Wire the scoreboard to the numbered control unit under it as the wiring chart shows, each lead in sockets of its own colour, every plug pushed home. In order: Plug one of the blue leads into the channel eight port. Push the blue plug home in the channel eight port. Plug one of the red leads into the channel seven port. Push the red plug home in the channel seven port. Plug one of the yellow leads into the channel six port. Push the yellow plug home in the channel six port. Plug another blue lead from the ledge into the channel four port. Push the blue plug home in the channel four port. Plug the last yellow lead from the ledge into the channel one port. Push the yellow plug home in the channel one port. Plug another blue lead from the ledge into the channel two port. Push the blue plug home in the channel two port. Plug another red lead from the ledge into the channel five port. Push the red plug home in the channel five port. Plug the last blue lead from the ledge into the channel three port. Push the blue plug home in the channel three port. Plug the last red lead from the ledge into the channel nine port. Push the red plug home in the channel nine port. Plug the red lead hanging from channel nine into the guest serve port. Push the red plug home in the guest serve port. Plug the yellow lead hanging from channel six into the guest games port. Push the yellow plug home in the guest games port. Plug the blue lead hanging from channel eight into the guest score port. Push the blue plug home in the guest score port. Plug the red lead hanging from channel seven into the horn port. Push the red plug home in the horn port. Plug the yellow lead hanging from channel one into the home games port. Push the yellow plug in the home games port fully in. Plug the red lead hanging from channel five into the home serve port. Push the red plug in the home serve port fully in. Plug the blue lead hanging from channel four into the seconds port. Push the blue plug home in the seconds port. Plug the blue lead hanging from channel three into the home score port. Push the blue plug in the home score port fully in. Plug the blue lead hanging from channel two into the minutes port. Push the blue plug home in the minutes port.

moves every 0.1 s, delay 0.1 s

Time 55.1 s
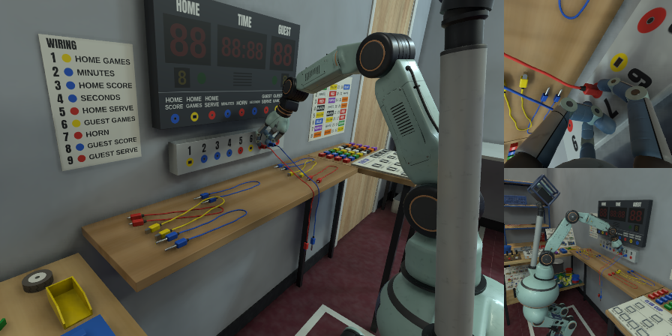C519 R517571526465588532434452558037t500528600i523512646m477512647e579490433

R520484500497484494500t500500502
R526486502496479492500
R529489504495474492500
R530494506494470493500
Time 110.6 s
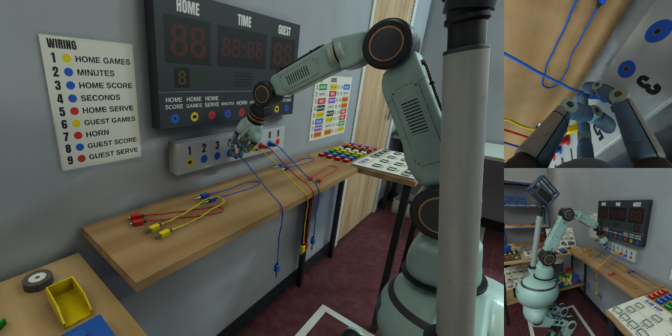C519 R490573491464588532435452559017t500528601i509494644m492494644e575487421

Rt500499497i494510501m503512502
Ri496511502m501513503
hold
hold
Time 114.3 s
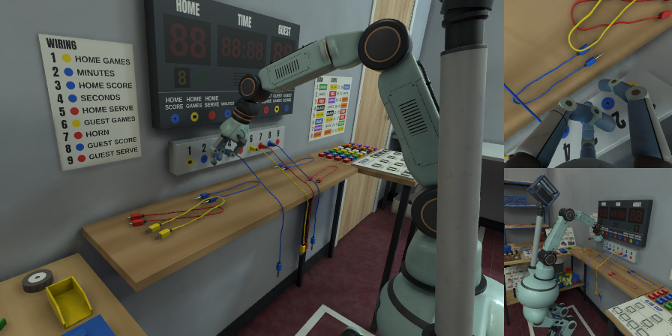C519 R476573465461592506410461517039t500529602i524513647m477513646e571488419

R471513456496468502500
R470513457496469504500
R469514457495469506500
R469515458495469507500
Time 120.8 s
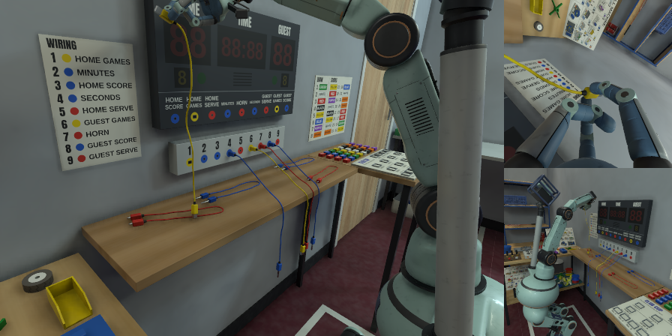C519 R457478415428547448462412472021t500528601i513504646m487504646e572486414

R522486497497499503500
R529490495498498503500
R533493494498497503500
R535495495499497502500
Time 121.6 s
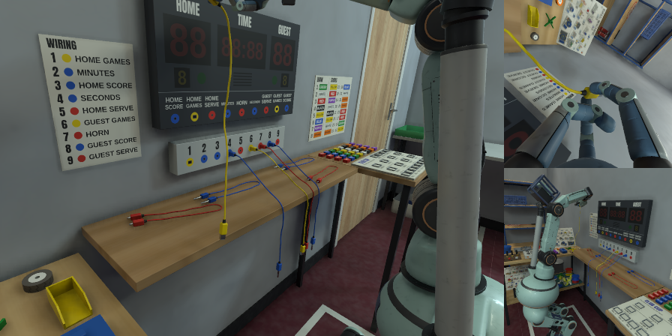C519 R482470411429544445465410473021t500528602i513504646m487504646e594478406

R531496494510504486500
R530497495511505484500
R527505497510507483500
R524514498506508484500
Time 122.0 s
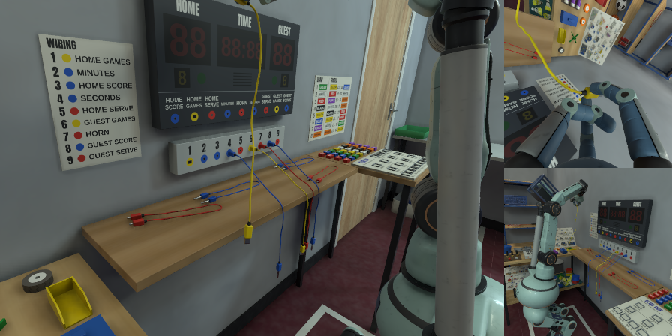C519 R496470408438565457446424464021t500528601i513504646m487504646e599477403

R520526501499509485500
R515539505494511486500
R508551508487513488500
R503559511482515490500
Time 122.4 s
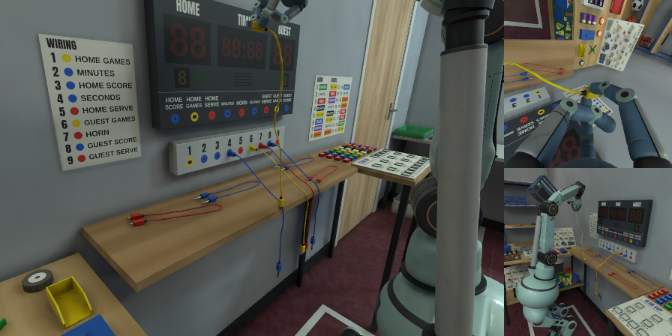C519 R504484409447576462426437476021t500528602i513504646m487504646e606476401

R498564515478518491500
R494562518476520492500
R490560521475521494500
R487557523475521496500
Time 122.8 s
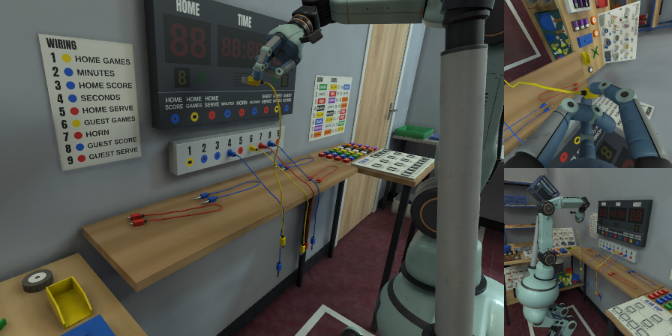C519 R502511416443567452419445519021t500528601i513504646m486504646e609476396

R484554524474521498500
R482554524474521501500
R482551524475521503500
R481550523474521505500
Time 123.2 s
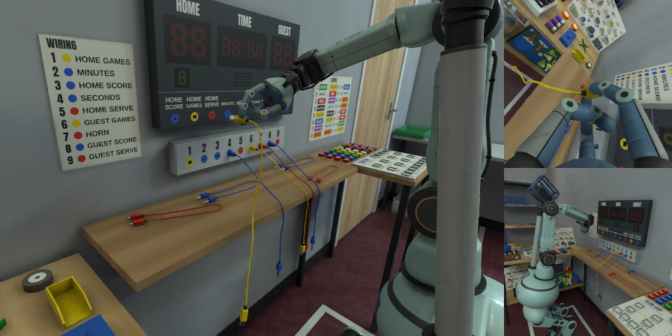C519 R495534426428548449431462562021t500528601i513504646m486504646e601476399

R479548521475521507500
R478547521476521509500
R477546521478521511500
R475542522480519511500
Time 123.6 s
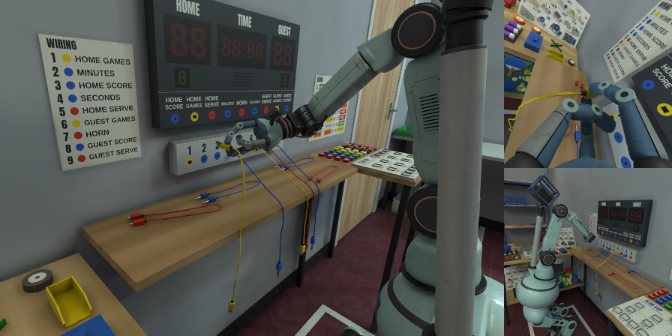C519 R486554437410522462458485590021t500528601i513504646m486504646e588480412

R472537523484516509500
R470532524489512507500
R470523524494507505500
R471517523497504503500
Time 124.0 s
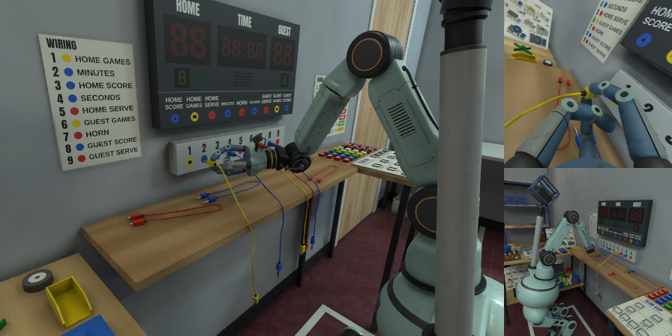C519 R475570448402505479479501598021t500528601i513504646m486504646e571491428

R475512520
R480507515
R487504510500500501500
R492502506
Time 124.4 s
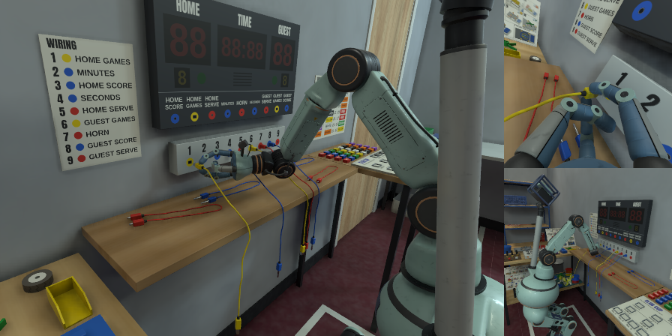C519 R465574456402502481481503598021t500528602i513503646m486504646e562500435

hold
hold
hold
hold
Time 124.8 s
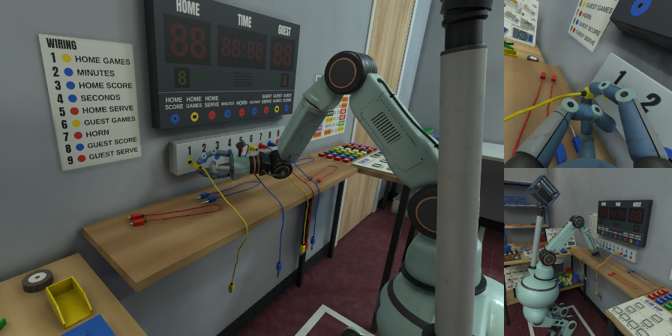C519 R464575457402502481482503598021t500528601i513503646m486504646e561501436

hold
hold
hold
hold
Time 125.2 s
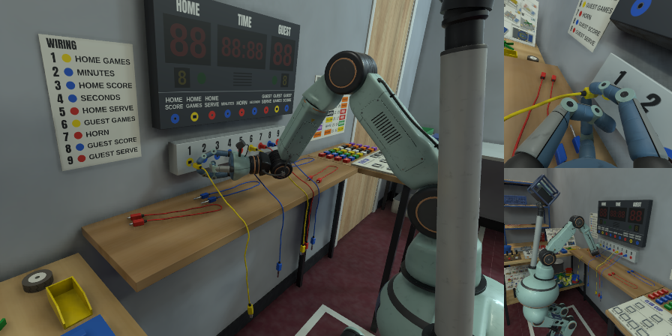C519 R464575457402502481482503598021t500528601i513503646m486504646e561501436

hold
hold
hold
hold
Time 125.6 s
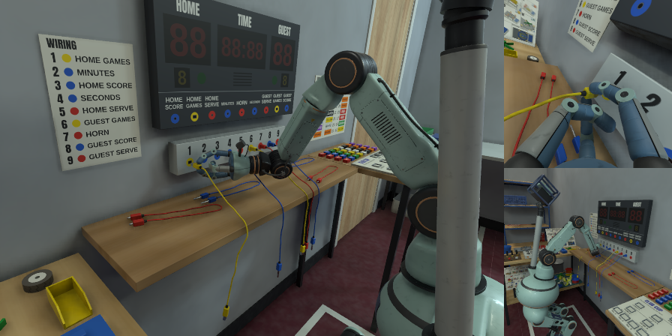C519 R464575457402502481482503598021t500528602i513503646m486504646e561501436

hold
hold
R497500504499501498500
R495499508499501496500
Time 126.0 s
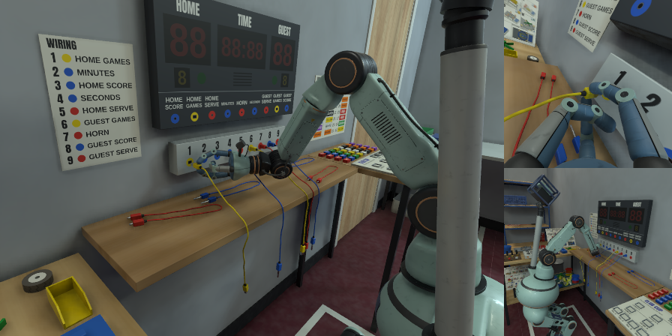C519 R464575458402502482482503598021t500528601i513503646m486504646e561501436

R496499507
R497500504
R497500503500500499500
R497500503
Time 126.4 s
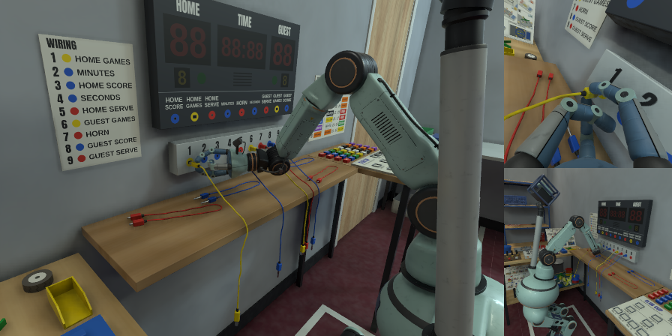C519 R462575460402505482482504598021t500528602i513503646m486504646e561501436

R497500503
R497500502
R498500501
R499500501
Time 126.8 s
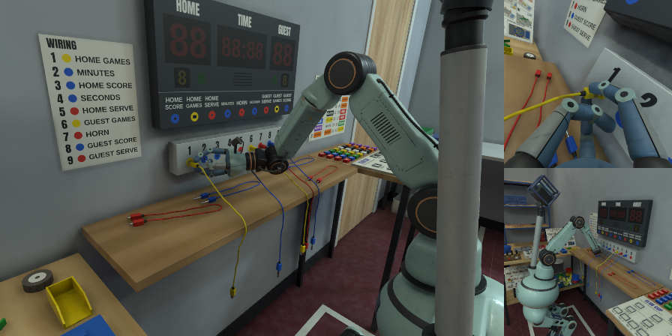C519 R461575461402506482482505598021t500528601i513503646m486504646e561502436

hold
hold
hold
hold
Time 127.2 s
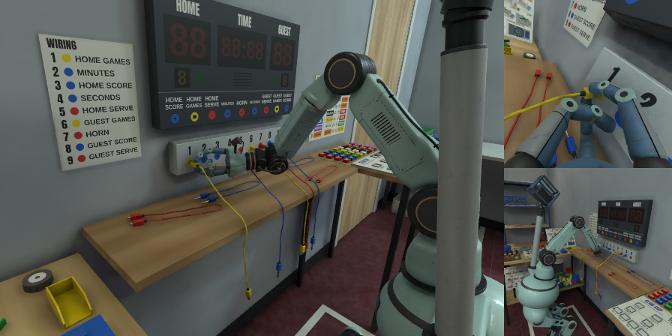C519 R461575461402506482482504598021t500528601i512502646m486504646e560502436

hold
hold
hold
hold
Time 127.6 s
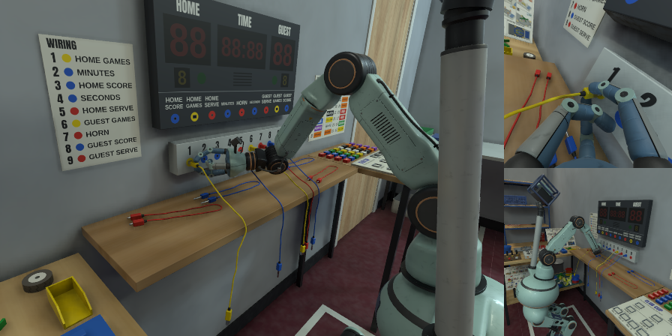C519 R461575461402506482482504598021t500528602i512502646m486504646e560502436

hold
hold
hold
hold
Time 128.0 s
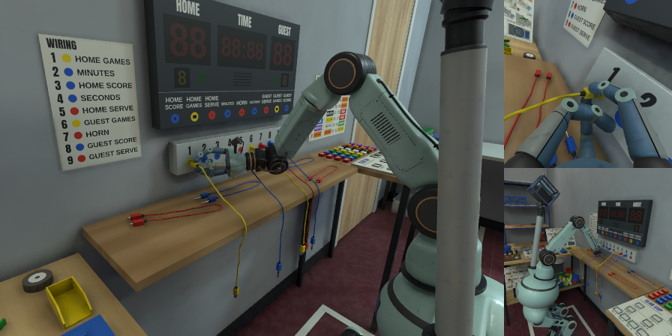C519 R461575461402506482482504598021t500528601i512502646m486504646e560502436

hold
R499500501
R497500504
R495500507
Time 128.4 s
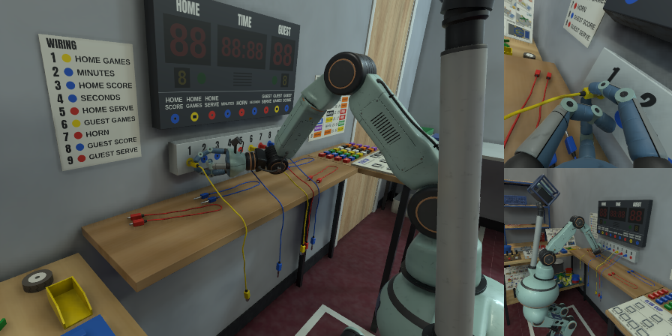C519 R461575462402506482482504598021t500528602i512502645m486504646e560502436

hold
hold
hold
hold
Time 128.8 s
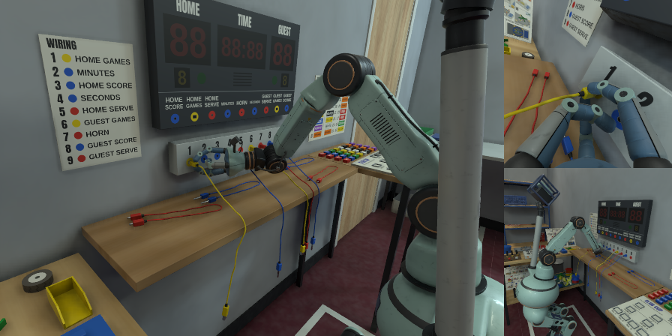C519 R460574463402506482482504598020t500528601i512501645m486502646e560503437

hold
hold
Ri505503500m495503500
Ri506504499m494504499
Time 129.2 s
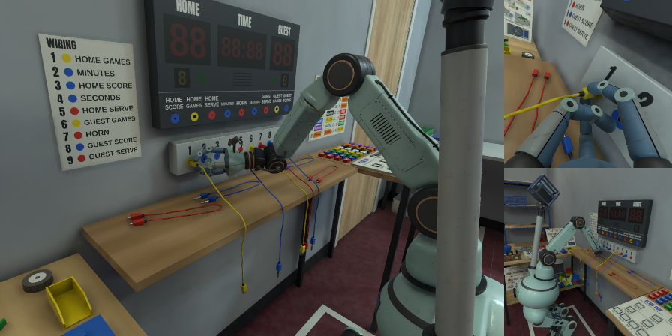C519 R460574463402506482482504598021t500528601i512501645m486502646e560503437

Rt500500501i506504499m494504499
Ri506505499m494505499
R500500500t500499498i508508501m493507501
Rt500499497i506508502m496506501
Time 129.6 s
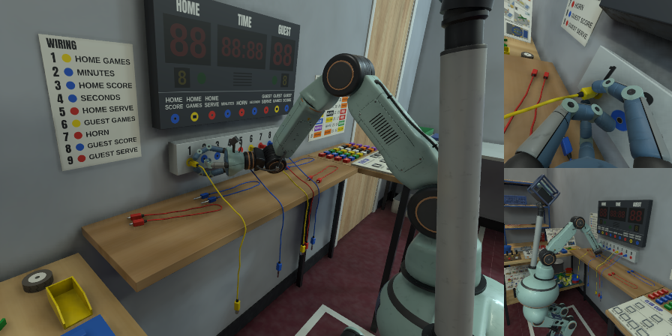C519 R459574463402506482482504598031t500528602i519506643m479507645e560503437

Ri503506503m499504502
hold
Rm501501501
Rt500500501
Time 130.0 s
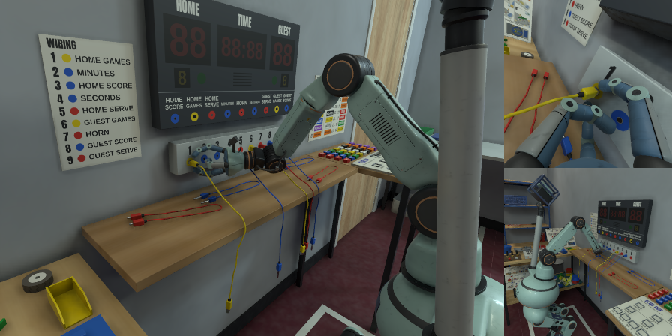C519 R459574463402506482482504598038t500527599i524513647m477512647e560503437

hold
Rt500501502
Rt500501502
hold
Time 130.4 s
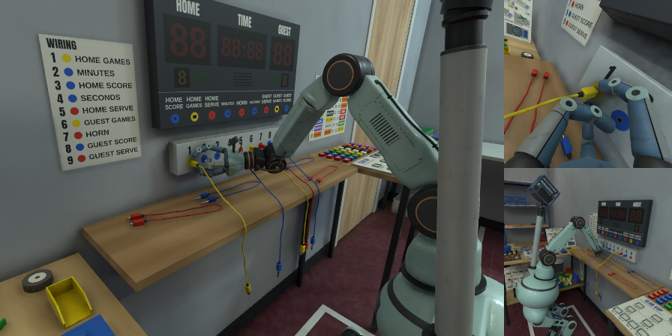C519 R459575463402506482482504598038t500528601i523513647m477513647e560503437

Rt500500501
hold
hold
hold
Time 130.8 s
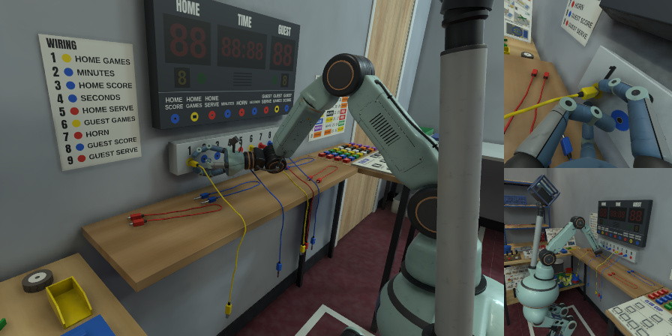C519 R459575463402506482482504598038t500528602i523513647m477513647e560503437

hold
hold
hold
hold
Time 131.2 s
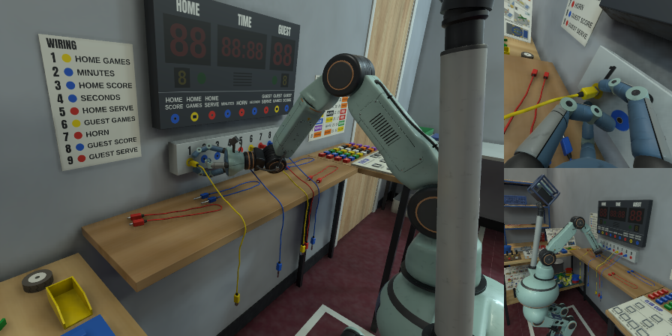C519 R459575463402506482482504598038t500528602i523513647m477513647e560503437

hold
R504501497501496502500
R509502493501492504500
R510503492502491504500
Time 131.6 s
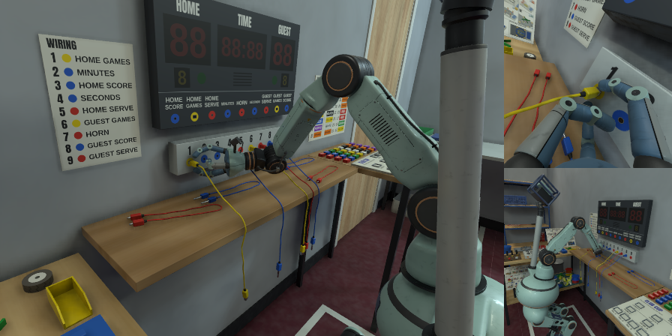C519 R461575462402504478478503598038t500528602i523513647m477513647e560503438

R509502492502491504500
R506501494501494503500
R502501498
hold
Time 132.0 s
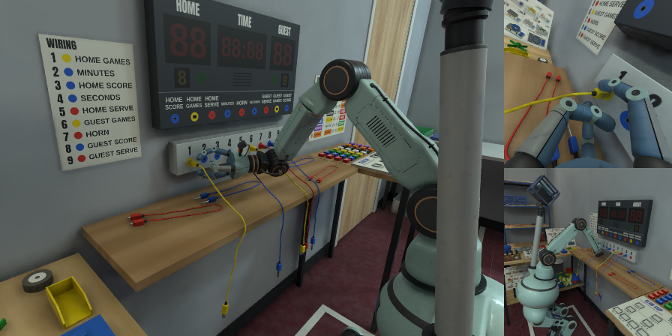C519 R464575459405500469469500595038t500528602i523513647m477513647e559506441

hold
hold
hold
hold
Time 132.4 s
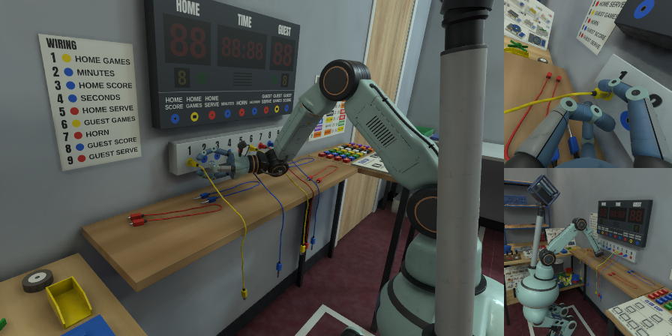C519 R464575459405500469469500595038t500528602i523513647m477513647e559506441

Ri498499500m502500500
Ri493496501m507497501
hold
Ri493496501m506496501
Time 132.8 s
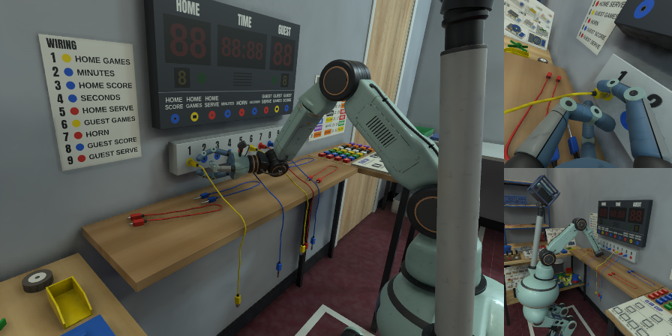C519 R464575459405500469469500595033t500528602i520511647m480512647e559506441

Ri492496500m508495500
Ri491495499m509495499
Ri490495497m510494497
Ri492496497
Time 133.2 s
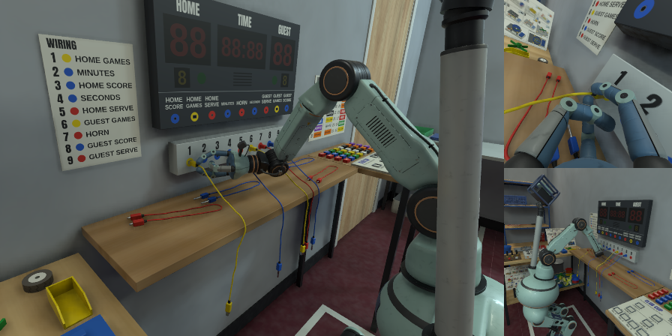C519 R464575459405500469469500595020t500528602i512506648m489506648e559506441

Ri489494495m506496497
Rm509495496
Rm512494494
Rt500500498m513495493
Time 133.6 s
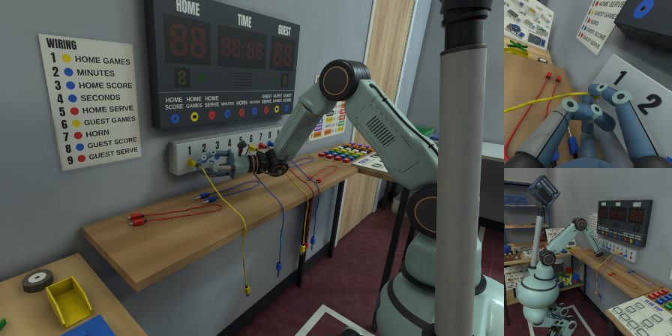C519 R463575459405500469469500595016t500528602i509504647m491504647e559506441

Rt500499497m515495491
Rm515496491
hold
hold
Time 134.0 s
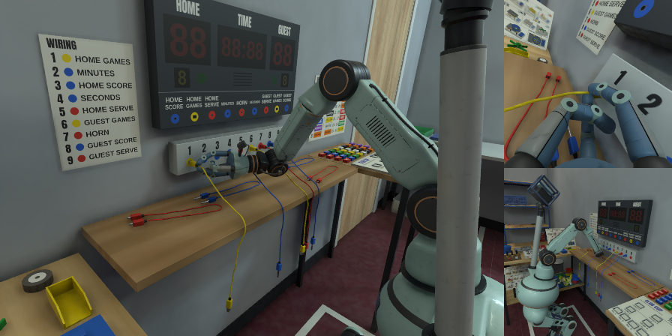C519 R463575459405500469469500595014t500527599i510503647m493503646e559506441

hold
R499499498
R497499498
R495500501
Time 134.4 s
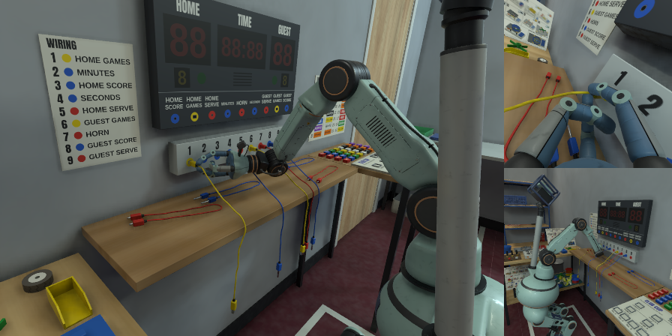C519 R463575459405500469469500595014t500527599i510503647m493503646e559506441

R494500504
R493500507
R492500509
R492500510t500500499m501507501
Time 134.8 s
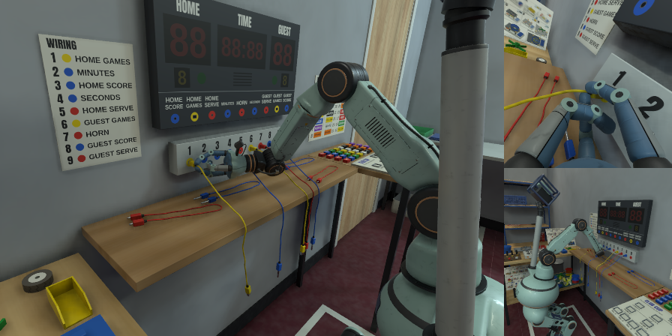C519 R461575460405500468468500595014t500527599i511497646m494497644e558507441

R491500510m501513503
R493500508t500500501m498515505
Rm497515506
Rt500501502m496516506
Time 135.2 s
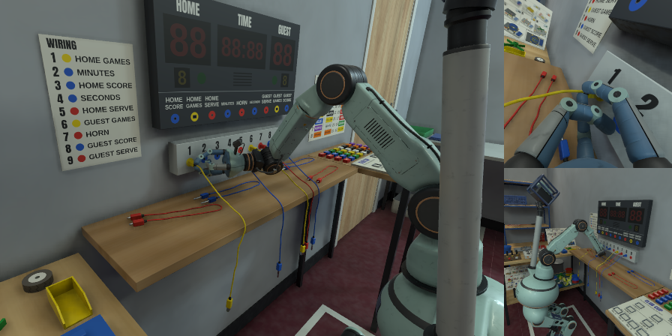C519 R460575462405500468468500595017t500527599i509493644m492494644e557509442

Rm496516506
hold
hold
hold
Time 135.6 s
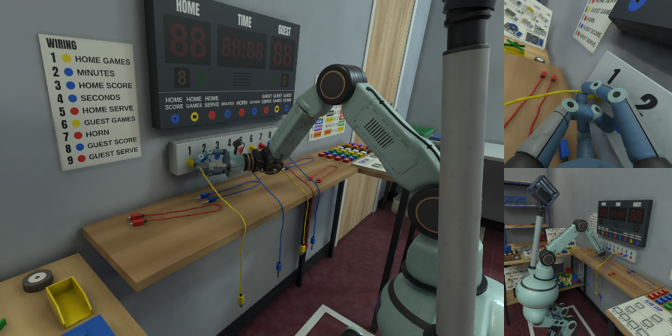C519 R460575462405500468468500595018t500528601i509493644m491494644e557509443

R494501504
Rt500499498i507504500m494504500
Rt500499499
Rm494505500
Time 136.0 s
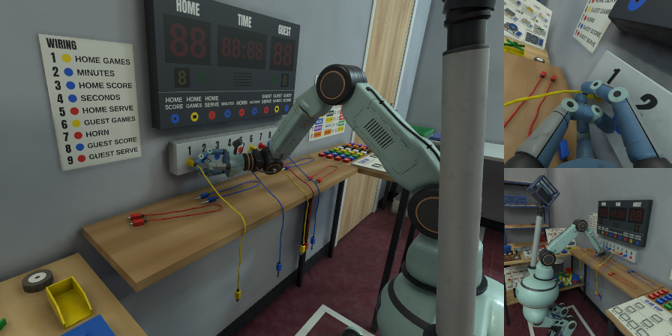C519 R459575463405500468468500595020t500528600i510491642m489493643e557509443

Rt500500501i504509501m495506500
Ri502514502m493505500
Rt500501501i504515504m491505501
Rt500501502i508517507m490504502
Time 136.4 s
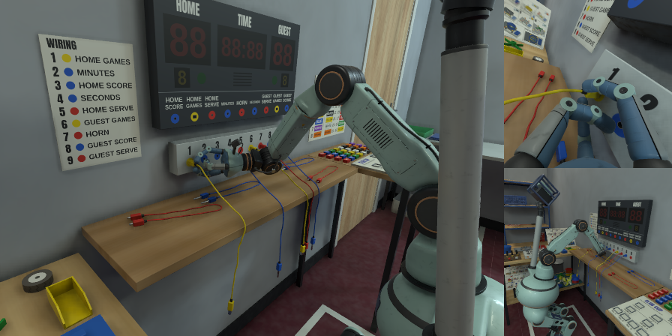C519 R459575463405500468468500595026t500528600i514492639m482500643e557509443

Ri508518508
Rt500499498i512512505
Ri508506502m500505501
Ri502503500m502507501
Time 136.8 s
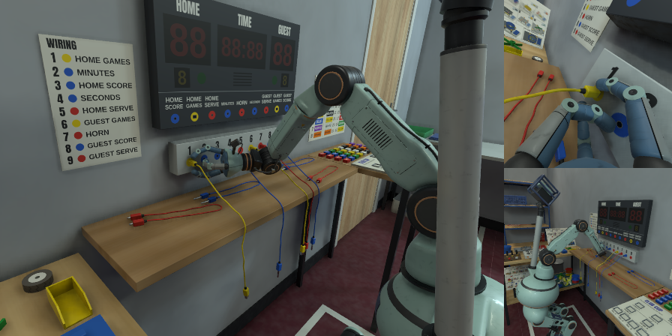C519 R458575464405500469469500595038t500528600i525511648m474503645e557509443

Ri498501499m503508502
Ri497501499
Rt500500501m501503501
Rt500501502i498500500
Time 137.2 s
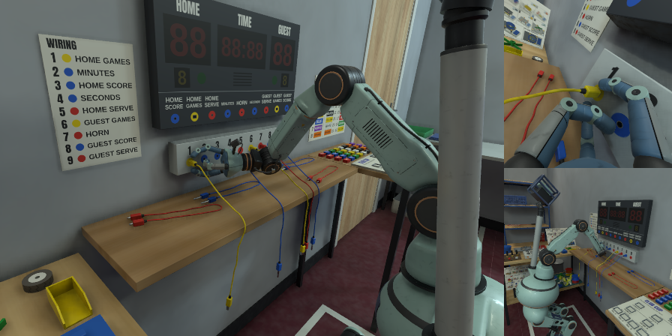C519 R458575463405500469469500595038t500527599i524513647m476512647e557509443

Ri499500500
Rt500501502m500501500
hold
hold
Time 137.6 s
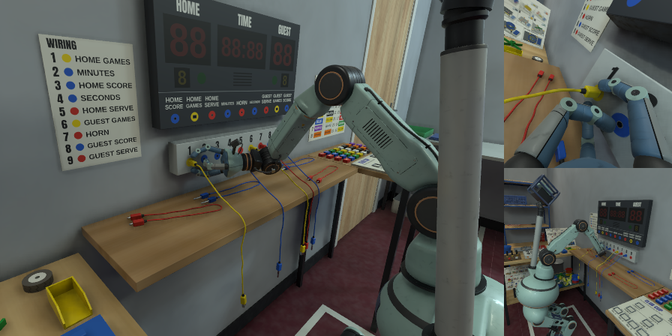C519 R458575463405500469469500595038t500528602i523513647m477513647e557509443

hold
hold
hold
hold
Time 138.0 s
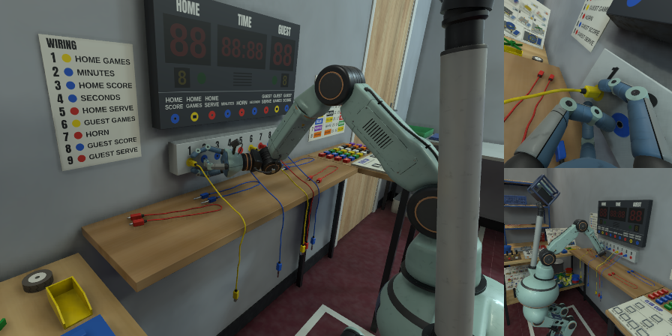C519 R458575463405500469469500595038t500529602i523513647m477513647e557509443

hold
hold
hold
hold
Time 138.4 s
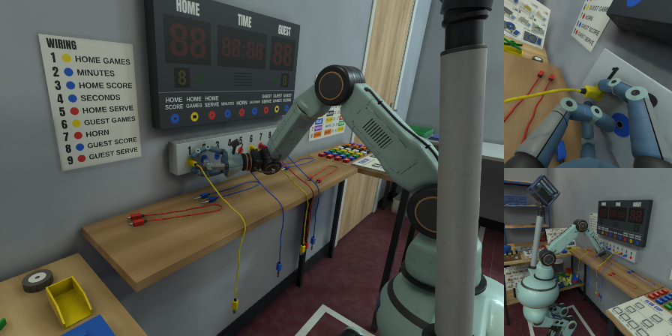C519 R458575463405500469469500595039t500529602i523513647m477513647e557509443

hold
hold
hold
hold
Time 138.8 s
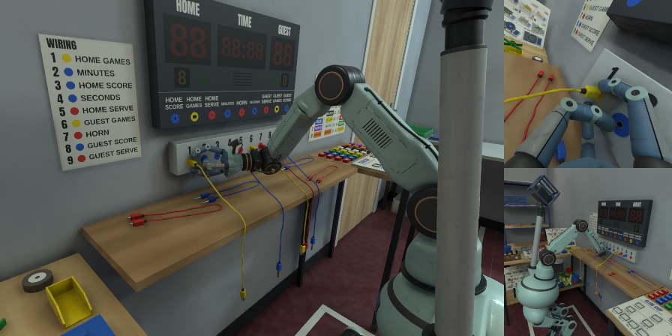C519 R458575463405500469469500595038t500528602i523513647m477513647e557509443

hold
hold
hold
hold
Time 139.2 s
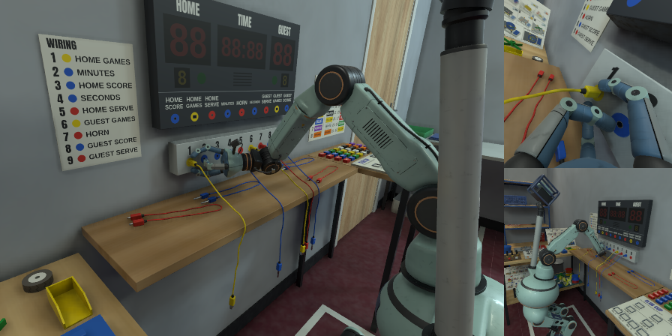C519 R458575463405500469469500595039t500529602i523513647m477513647e557509443

hold
hold
hold
hold
